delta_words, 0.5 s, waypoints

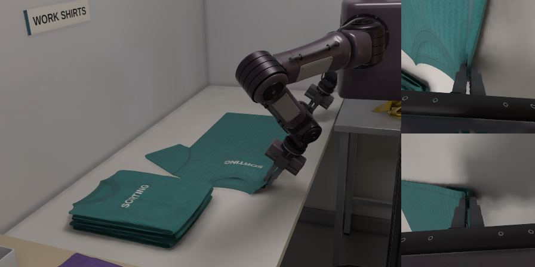R 412 655 1828, -49 85 20, 79 53 -32, 5. L 174 655 1254, -49 85 21, 78 53 -33, 5. Base. Camera 687, -2 37 93, 100 6 0

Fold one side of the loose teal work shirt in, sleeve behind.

R right 1 tipaway 0 open 25 L right 0 ccw 1 open 25 B500500500
